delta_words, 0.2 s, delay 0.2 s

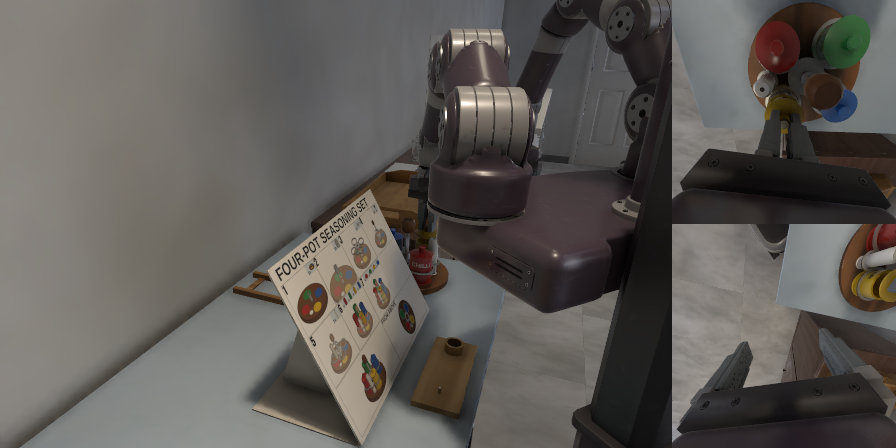R 441 382 1176, 0 100 0, -100 0 1, 94. L 233 457 1147, 0 100 -1, -85 0 53, 15. Base. Camera 582, 0 37 93, 100 -1 0

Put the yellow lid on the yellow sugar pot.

R right 0 tipaway 0 open 1 L right 1 down 2 tipaway 0 close 4 B500500500
